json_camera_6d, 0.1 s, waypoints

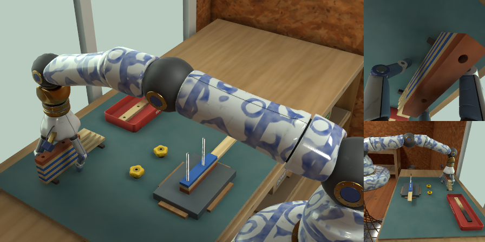R -280 97 1173, 1 81 58, -83 -32 46, 63, tips 0 -38 147, 35 20 147, -35 20 147. Base. Camera 1638, -1 -81 -58
{"arm": {"position": [-0.280, 0.097, 1.173], "rotation": [-0.562, 0.483, -0.671, -0.827, -0.321, 0.461], "gripper": 0.063, "thumb": [0.000, -0.038, 0.147], "index": [0.035, 0.020, 0.147], "middle": [-0.035, 0.020, 0.147]}, "base": [0.000, 0.000, 0.000]}

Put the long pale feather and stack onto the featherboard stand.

{"arm": {"position": [-0.280, 0.097, 1.173], "rotation": [-0.568, 0.480, -0.668, -0.823, -0.326, 0.465], "gripper": 0.026, "thumb": [0.000, -0.016, 0.146], "index": [0.026, 0.015, 0.147], "middle": [-0.026, 0.015, 0.146]}, "base": [0.000, 0.000, 0.001]}
